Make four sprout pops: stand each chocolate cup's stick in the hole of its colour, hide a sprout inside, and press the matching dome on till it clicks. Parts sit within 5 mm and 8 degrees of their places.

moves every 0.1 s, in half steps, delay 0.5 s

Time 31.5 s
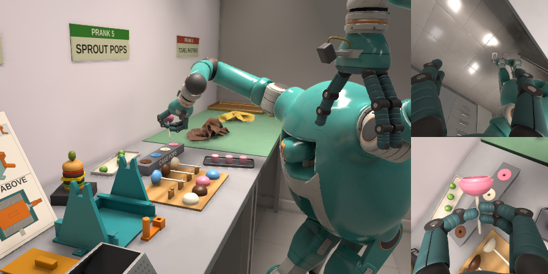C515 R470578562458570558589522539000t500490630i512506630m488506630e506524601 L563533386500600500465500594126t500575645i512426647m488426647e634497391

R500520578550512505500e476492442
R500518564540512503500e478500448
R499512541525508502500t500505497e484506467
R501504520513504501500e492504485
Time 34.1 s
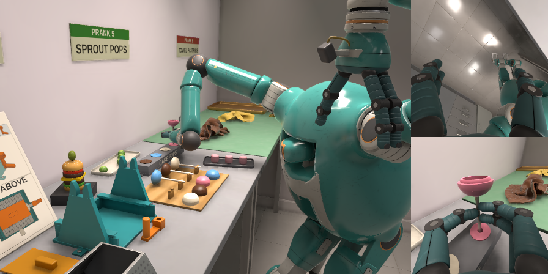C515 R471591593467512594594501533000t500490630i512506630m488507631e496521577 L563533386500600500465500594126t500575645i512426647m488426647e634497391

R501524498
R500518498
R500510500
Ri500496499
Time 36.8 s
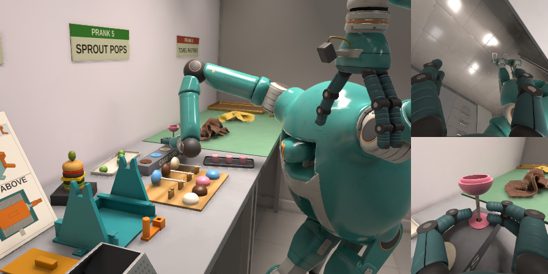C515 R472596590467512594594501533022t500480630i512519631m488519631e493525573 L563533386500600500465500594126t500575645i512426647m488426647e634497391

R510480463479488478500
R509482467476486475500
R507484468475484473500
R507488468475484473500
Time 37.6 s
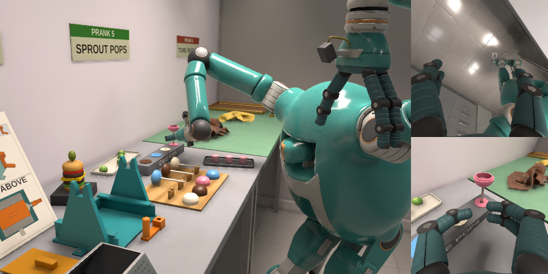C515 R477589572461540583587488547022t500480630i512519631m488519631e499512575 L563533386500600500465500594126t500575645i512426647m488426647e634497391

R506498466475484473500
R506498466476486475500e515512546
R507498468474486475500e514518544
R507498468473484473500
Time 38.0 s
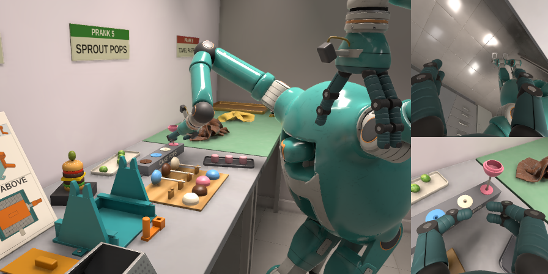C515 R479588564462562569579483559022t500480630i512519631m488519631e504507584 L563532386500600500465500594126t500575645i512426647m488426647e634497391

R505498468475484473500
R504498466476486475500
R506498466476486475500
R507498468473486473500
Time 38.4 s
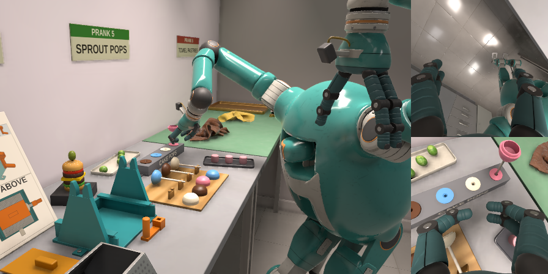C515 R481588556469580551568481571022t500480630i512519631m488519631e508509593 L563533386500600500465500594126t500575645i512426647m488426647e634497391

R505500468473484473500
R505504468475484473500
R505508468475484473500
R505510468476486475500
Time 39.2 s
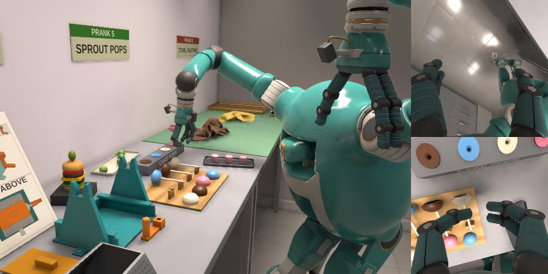C515 R484589541499599512543490590022t500480630i512519631m488519631e511513601 L563533386500600500465500594126t500575645i512426647m488426647e635497391

R503508487495496495500
R501502494498498499500
hold
hold
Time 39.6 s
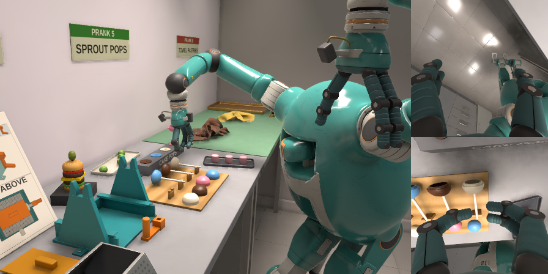C515 R485593533515599496533499594022t500480630i512519631m488519631e509516601 L563533386500600500465500594126t500575645i512426647m488426647e635497391

hold
R502506501
R504516501
R508532500500502500500
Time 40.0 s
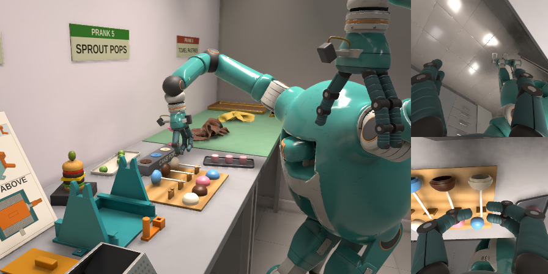C515 R485593532517598494532500595022t500480630i512519631m488519631e508516599 L563533386500600500465500594126t500575645i512426647m488426647e635496391

R510546500t500506500i500496500m500495500
R510550500i500495500
R508544498t500505500i500495500m500495500
R504528499t500503500i500495500m500495500
R502514500t500503500i500495500m500495500
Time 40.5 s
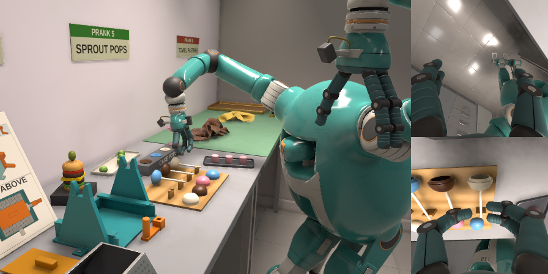C515 R486596532517598494532500595022t500480630i512519631m488519631e507517599 L563533386500600500465500594126t500575645i512426647m488426647e635496391

Rt500503500i500495500m500495500
Rt500504500i500495500m500494500
R500500500t500504500i500495500m500494500
Rt500500499i500500499m500499499
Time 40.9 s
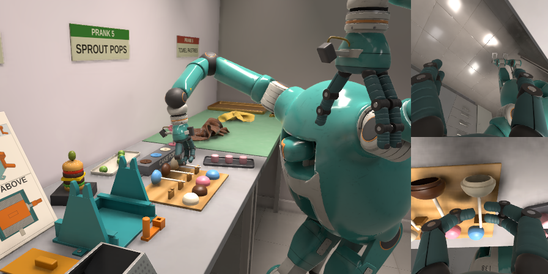C515 R488605532517598495533500595011t500485630i512514631m488514631e506520598 L563533386500600500465500594126t500575645i512426647m488426647e635496391

Rt500501498i500499499m500499498
Rt500504496i500497497m500497497
hold
R500498500t500505497i500496498m500496498
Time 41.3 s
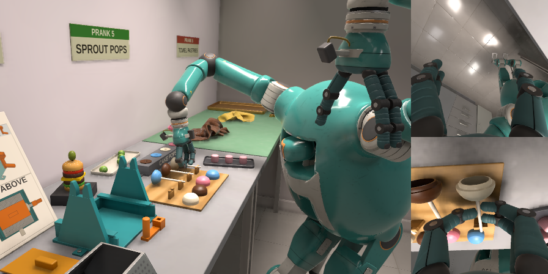C515 R488606532517598494533500595002t500489631i512508631m488508632e505520598 L563533386500600500465500594126t500575645i512426647m488426647e635496391

R500496500t500504498
R500488500i500497499
R500480500
R500472500500500502500m500497499
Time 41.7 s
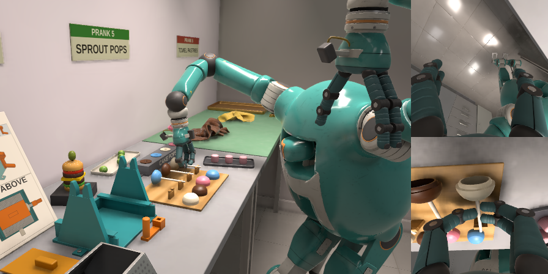C515 R488606532517598494533500595002t500489629i512508630m488508630e505520598 L563533386500600500465500594126t500575645i512426647m488426647e635496391

R499468502503502505500
R496468509507502511500e513480505
R491470516510504516500
R487476524514506524500
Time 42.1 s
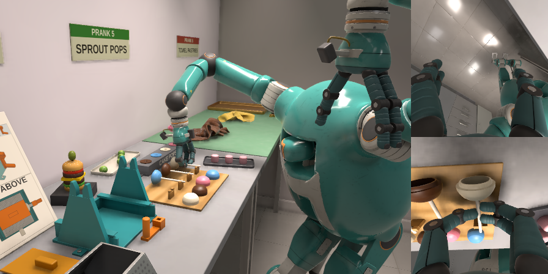C515 R488605532517598494533500595001t500489629i512508630m488507630e506519599 L563533386500600500465500594126t500575645i512426647m488426647e635496391

R486480528517506531500
R484484530518506533500
R482484531518506533500
R482484531520506534500
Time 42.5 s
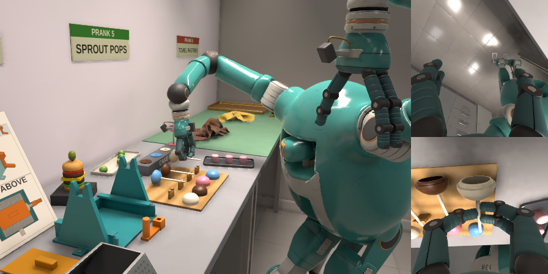C515 R487597534509600498534498594001t500489629i512508630m488507630e509516600 L563533386500600500465500594126t500575645i512426647m488426647e634497391

R485484532520508534500
R484484530520508534500i500496498
R482484531520506534500
R482484531518506535500
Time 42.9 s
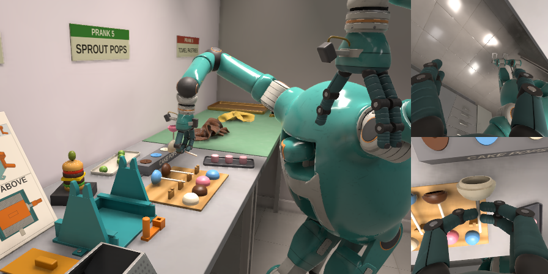C515 R483594540489599509539496592001t500489629i512508630m488507630e511514602 L563532386500600500465500594126t500575645i512426647m488426647e634497391

R482486531518508533500e495490487
R482486531520508532500
R482486531520506534500
R483488533520506534500
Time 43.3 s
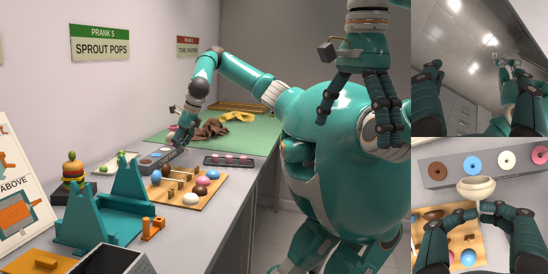C515 R479590548463589527546492589001t500489629i512508630m488507630e511512601 L563533386500600500465500594126t500575645i512426647m488426647e634497391

R482486531518506535500
R482486531518508535500
R482490531520508532500
R482494531520508532500
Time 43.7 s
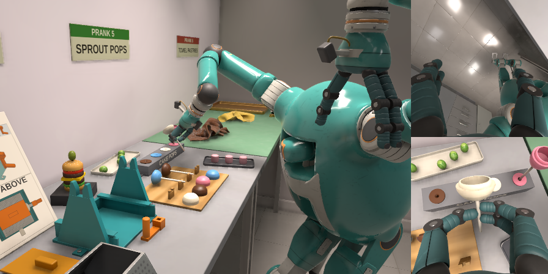C515 R474586555444572541552493585001t500489629i512507630m488507630e510511598 L563533386500600500465500594126t500575645i512426647m488426647e634497391

R481500533518506535500
R479508534518506533500e473518463
R481514533517506529500e473506447
R482514529513506522500e480500447
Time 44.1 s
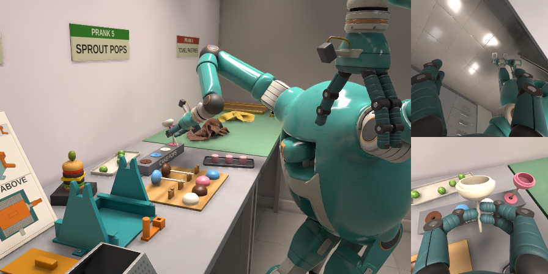C515 R471583561432553551558495582001t500489629i512507630m488507630e506513593 L563533386500600500465500594126t500575645i512426647m488426647e634497391

R485510524510504516500e486502464
R491506516504502509500e494502481
R496504509e499502494
hold
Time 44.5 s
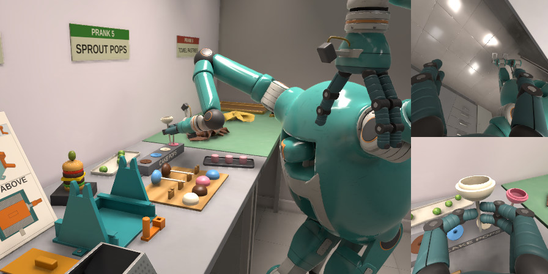C515 R466583569425527560562498578001t500489629i512507630m488508630e500516585 L563532386500600500465500594126t500575645i512426647m488426647e635497391

R500500500
hold
hold
R500502500
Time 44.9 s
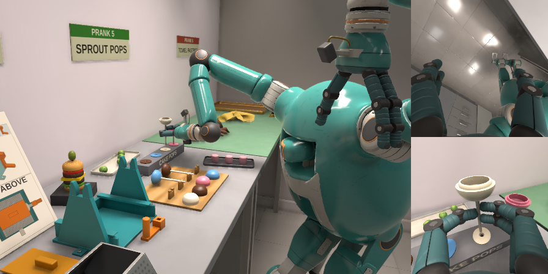C515 R464585573424515563564500577001t500489629i512507630m488508630e498516580 L563533386500600500465500594126t500575645i512426647m488426647e634497391

R500506500
R499512502498500499500
R499516502496500499500
R500520502496500499500
R500524500t500503499i500496497m500496498
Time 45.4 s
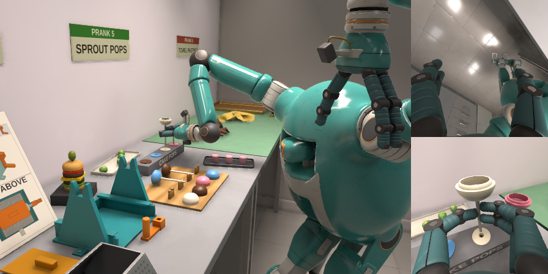C515 R464585573424516563564500577001t500489629i512507630m488508630e498516580 L563533386500600500465500594126t500575645i512426647m488426647e634497391

R500526498
R500528500
R500528500
R500526500
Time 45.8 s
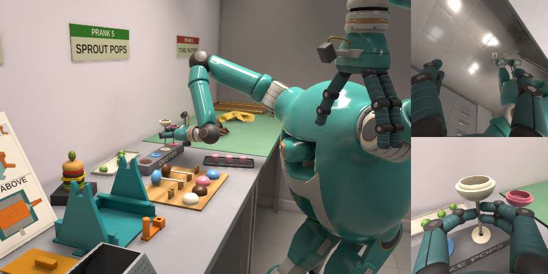C515 R464588574424517563564501577001t500489629i512507630m488508630e498518580 L563533386500600500465500594126t500575645i512426647m488426647e634497391

R500518500
R500510500
hold
hold
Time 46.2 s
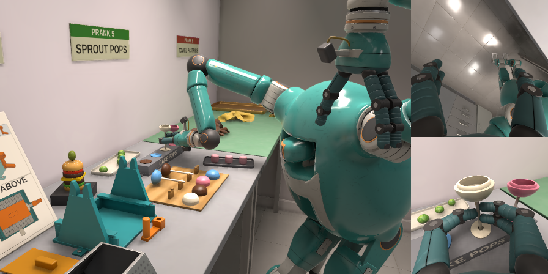C515 R464594574424518563564501577001t500489630i512507629m488507630e495523578 L563533386500600500465500594126t500575645i512426647m488426647e634497391

Ri500498499m500497499
Rt500501500i500499500m500499500
Rt500499500i500501500m500501500
Rt500498500i500502500m500502500
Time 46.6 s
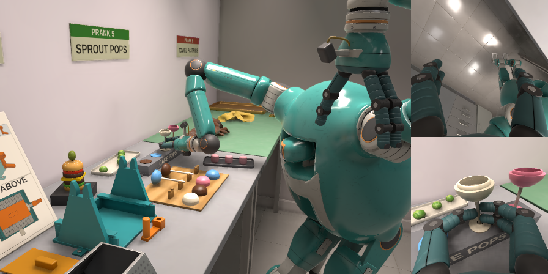C515 R464597574424518563564502577001t500489630i512507629m488507630e494525577 L564533386500600500465500594126t500575645i512426647m488426647e634497391

Rt500497500i500503500m500503500
Rt500496500i500504500m500505500
Rt500493500i500509500m500510500
hold
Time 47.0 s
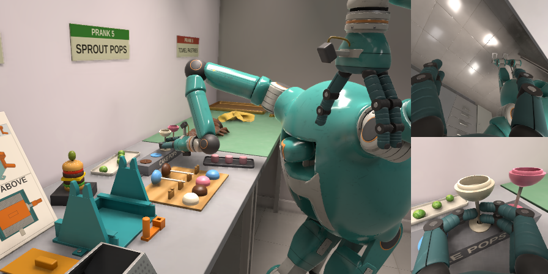C515 R464597574424518563564502577002t500488630i512507630m488508631e494525577 L563533386500600500465500594126t500575645i512426647m488426647e634497391

Ri500506501
hold
hold
Ri500501500
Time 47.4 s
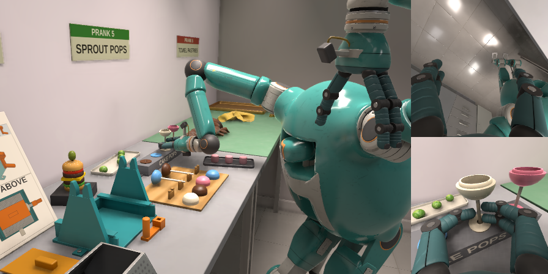C515 R464597574424518563564502577013t500483630i512513630m488513631e494525577 L563533386500600500465500594126t500575645i512426647m488426647e634497391

hold
hold
R501500498
R508496492
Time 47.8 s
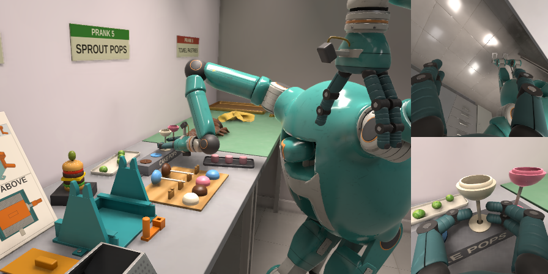C515 R464597574424518563564502577022t500479630i512518631m488519631e494525577 L563533386500600500465500594126t500575645i512426647m488426647e634497391

R517494486e496494482
R528488477500500498500e497484460
R536484469497500497500e498476449
R534484468493498489500e506466472
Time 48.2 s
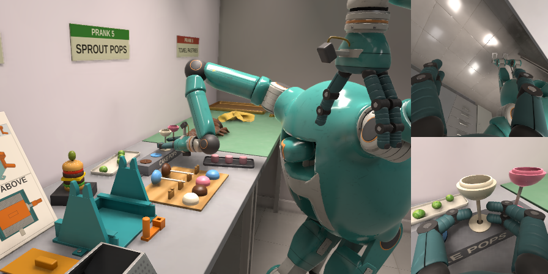C515 R464597573424518563564502577022t500479630i512519631m488519631e494525577 L563533386500600500465500594126t500575645i512426647m488426647e634497391

R526482469490496482500e514460509
R515484476486496475500e524456540
R506486480485494469500e533452556
R501486479482494465500e540458567
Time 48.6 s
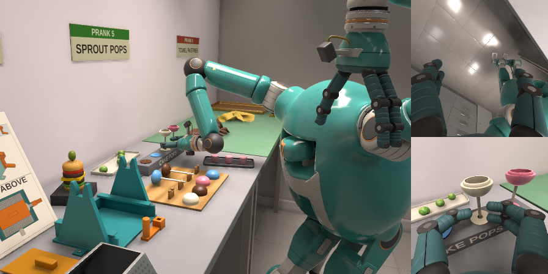C515 R470594568424521562564501577022t500479630i512519631m488519631e494522570 L563533386500600500465500594126t500575645i512426647m488426647e634497391

R500486475482492465500e539480581
R499484469480492468500e534494576
R498484466480492468500e529504563
R496486458482492465500e522502542
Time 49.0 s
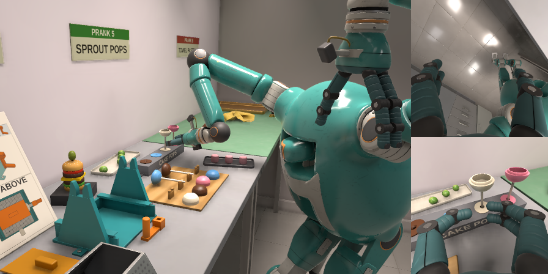C515 R473591562429542556560497580022t500479630i512519631m488519631e499512576 L563533386500600500465500594126t500575645i512426647m488426647e635497391

R497494453482492465500e515498521
R498494447480494468500
R500496445480494468500
R499498441482492465500
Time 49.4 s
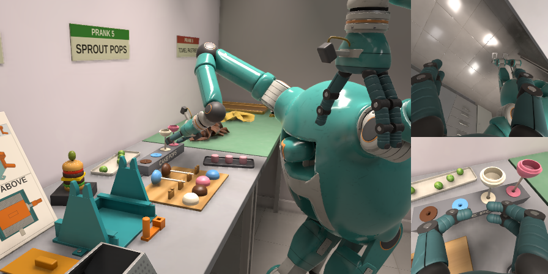C515 R473589555440566544555495583022t500479630i512519631m488519631e506510591 L563532386500600500465500594126t500575645i512426647m488426647e635496391

R498498439482492465500
R497498435480492466500
R498498431480492466500
R499500426482492467500e481500461
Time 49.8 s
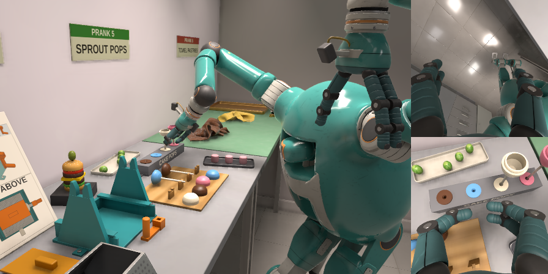C515 R473588545454583532550494586022t500479630i512519631m488519631e508509593 L564533386500600500465500594126t500575645i512426647m488426647e634497391

R499500424482494467500e477504454
R498500420480494468500e475512452
R498504420480494468500e474516451
R498512422483494469500
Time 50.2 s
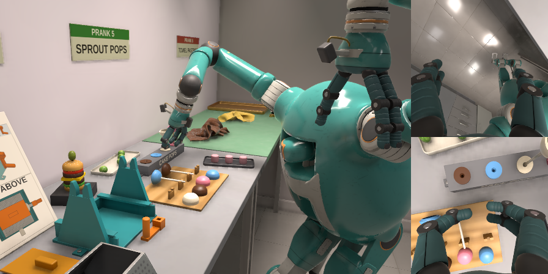C515 R473588530476596517543495590022t500479630i512519631m488519631e505509589 L563533386500600500465500594126t500575645i512426647m488426647e634497391

R499518426483494473500
R499520443489494480500
R499518459493496487500
R500512475
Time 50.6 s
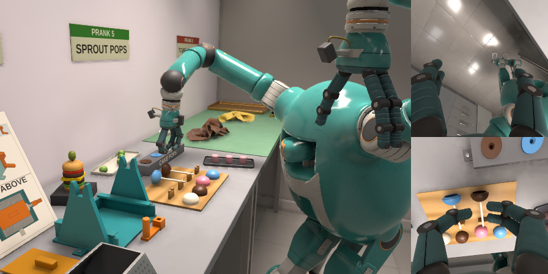C515 R473588511503600501537498593022t500479630i512519631m488519631e500511578 L563533386500600500465500594126t500575645i512426647m488426647e634497391

R502506489498500499500
R499502496
hold
R500500500
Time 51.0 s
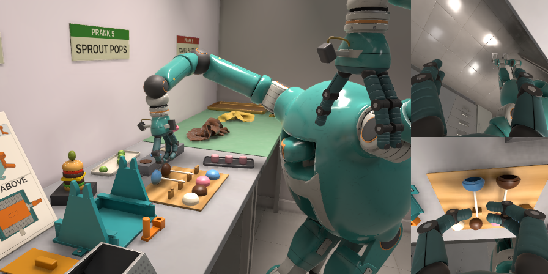C515 R473592499516598495534500594022t500479630i512519631m488519631e495517568 L563533386500600500465500594126t500575645i512426647m488426647e634497391

hold
hold
hold
R500506500
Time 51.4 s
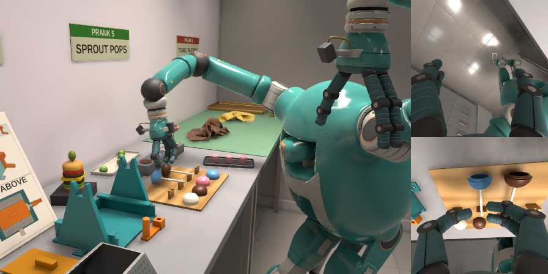C515 R473593498517598494534500594022t500479630i512519631m488519631e495518567 L563533386500600500465500594126t500575645i512426647m488426647e635497391

R504514501
R509534502
R511548502500498500500t500505500i500496500m500496500
R510552500t500506500i500495500m500495500
R508542498i500495500m500495500
R506528499t500504500i500495500m500495500
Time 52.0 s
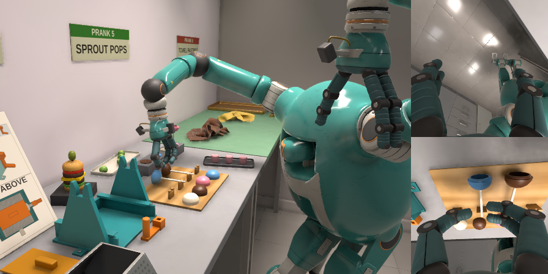C515 R474594498517598494534500594022t500479630i512519631m488519631e494518567 L563533386500600500465500594126t500575645i512426647m488426647e634497391

R502514500i500495500m500495500
R500506500t500503500i500495500m500495500
Rt500504500i500495500m500495500
Rt500504500i500495500m500495500
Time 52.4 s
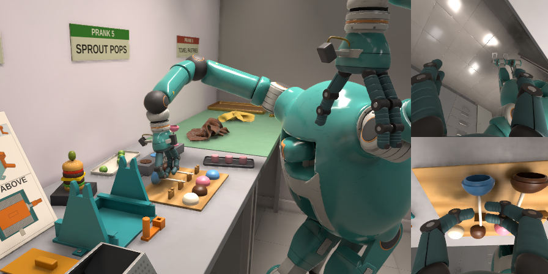C515 R476605498517598494533500594012t500485630i512514631m488514631e493522567 L563533386500600500465500594126t500575645i512426647m488426647e634497391

Rt500500499i500498500m500497500
Rt500501498i500499499m500499499
Rt500503497i500498498m500498498
Rt500505497i500497498
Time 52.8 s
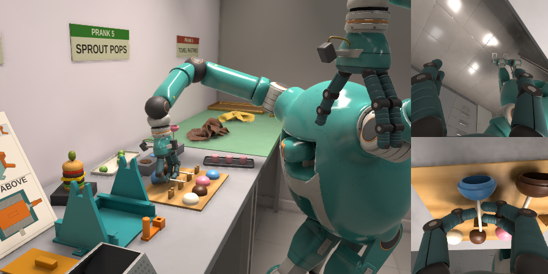C515 R476606498516598494533500594004t500488630i512509631m488509631e493523566 L563533386500600500465500594126t500575645i512426647m488426647e634497391

R500498500t500505497i500496498m500496498
R500496500
R500488500t500504498e503488497
R500482500
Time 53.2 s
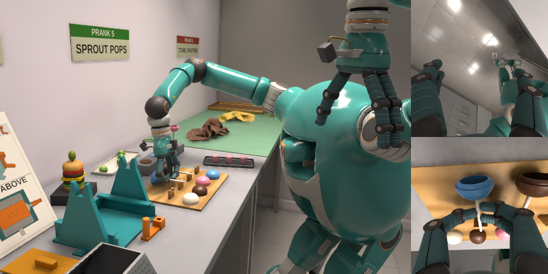C515 R476606498517598494533500594002t500489629i512508630m488508631e493523566 L563533386500600500465500594126t500575645i512426647m488426647e634497391

R500472502500500502500
R499466504503500505500
R496466511505502511500
R495470522508502517500
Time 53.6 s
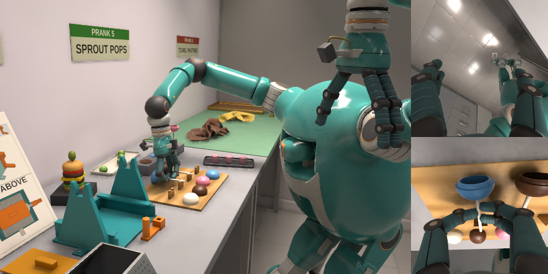C515 R476605498517598494533500594001t500489629i512507630m488507630e493522566 L563533386500600500465500594126t500575645i512426647m488426647e634497391

R491476533512502526500
R489478540514502532500
R489480540514502534500
R487482542516504535500
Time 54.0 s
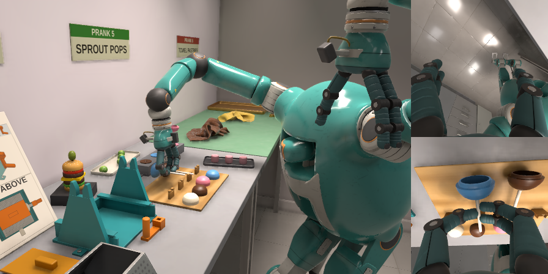C515 R475598500511599496534500594001t500489629i512507630m488507630e495518568 L563533386500600500465500594126t500575645i512426647m488426647e634497391

R488482544517504537500
R488482544517502537500e518470508
R488484544516502535500e515474505
R488484544514504536500e513478503
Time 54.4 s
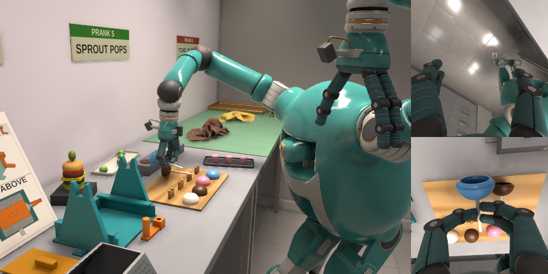C515 R473593509487599507535498594001t500489629i512507630m488507630e498511572 L563533386500600500465500594126t500575645i512426647m488426647e634497391

R486484544514504536500e507490504
R488486544516502535500e499506506
R488488544516502535500e497510505
R486488544517504537500
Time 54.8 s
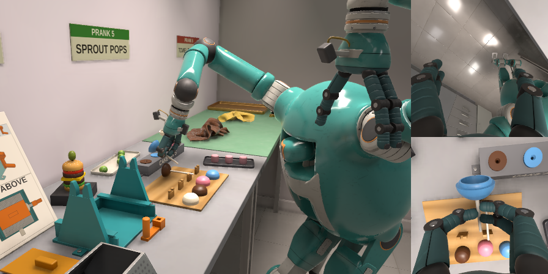C515 R469589518462590519538497592001t500489629i512507630m488507630e502505574 L564532386500600500465500594126t500575645i512426647m488426647e634497391

R486488544517504537500
R486490544516502535500
R486490544514502536500
R486492544514504536500
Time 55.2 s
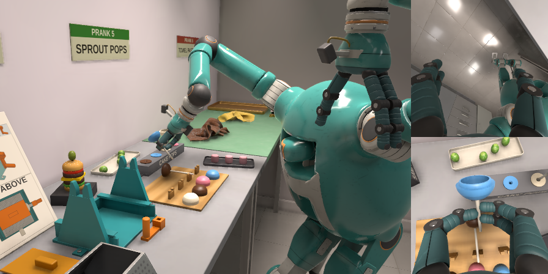C515 R466586528440574529541497591001t500489629i512507630m488507630e503505576 L563533386500600500465500594126t500575645i512426647m488426647e634497391

R486494544517504537500
R486500544516504535500
R484508545514504534500
R484514545513502530500e481526482
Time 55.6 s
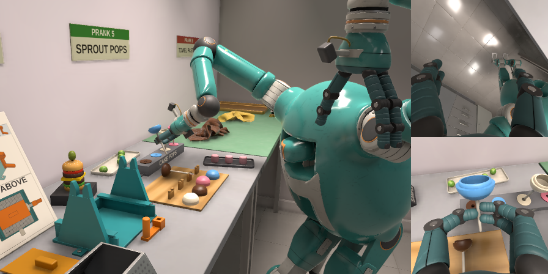C515 R462583538423552538543498590001t500489629i512507630m488507630e502506574 L563533386500600500465500594126t500575645i512426647m488426647e634497391

R486514538509502522500
R490512529508502515500
R494508518
R498504509500500502500
